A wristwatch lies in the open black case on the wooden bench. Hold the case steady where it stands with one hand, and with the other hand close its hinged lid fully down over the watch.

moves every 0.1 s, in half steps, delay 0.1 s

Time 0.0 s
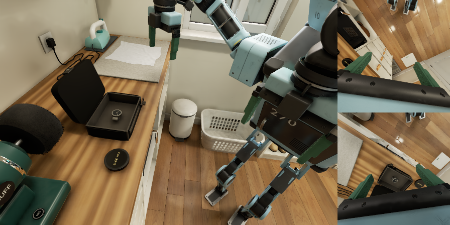C543 R501562397500600500562500421110e544525459 L559563306500600500562500421110e621523263

hold
R500506500 L500506500e492520493
R498522499e496520499 L498522499e478558485
R496538499501500498500e492538498 L499540497501500498500e468586482
R498548499e492550500 L498550499e467594484
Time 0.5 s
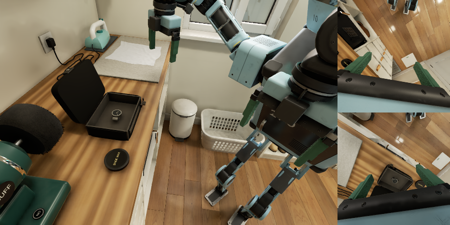C543 R501565397500600500562500421110e544527459 L558567306501600501561500421110e619529261

R500552500e492552504 L498552499e471590487
R502544501e495548503 L502544501e478576491
R502540501e496546501 L502540501e481568494
R502538501e497546503 L500540500e480566496
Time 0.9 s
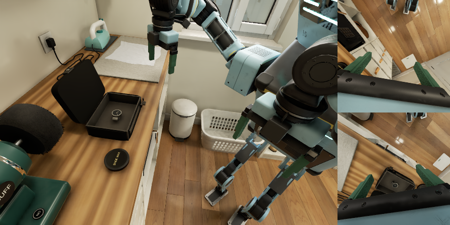C543 R500576397501600500562499421110e542538459 L558577306501600501561500421110e612548258

R500534500e497540501 L499534502e482562498
R500522500499500502500e501532498 L501522503e482550503
R502506501 L502506501499500502500e491528501
hold
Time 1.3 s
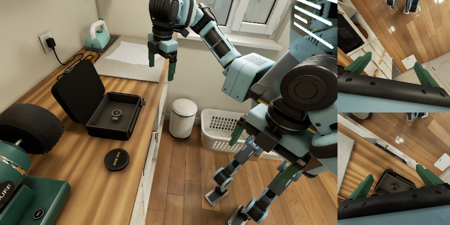C543 R501582397500600500562500421110e542547460 L558584306501600501561500421110e608562257

hold
hold
hold
R488500498499504502460 L490508512509494499500e503498499
